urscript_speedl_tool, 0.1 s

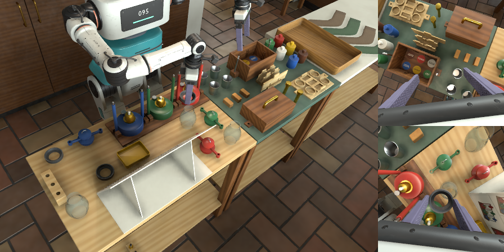R 86 911 951, -1 100 0, -4 0 -100, 69. L 348 830 1272, 24 97 -9, -36 0 -93, 128. Base. Camera 1059, 8 76 65, 100 -10 0

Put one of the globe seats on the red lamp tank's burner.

speedl(in_tool([0.132, -0.192, -0.035, -0.04, 0.00, -1.00]), a=5) # right
rq_move(125) # right
speedl(in_tool([0.000, 0.000, 0.000, 0.00, 0.00, 0.00]), a=5) # left
rq_move(0) # left
set_base([0.000, 0.000, 0.00])
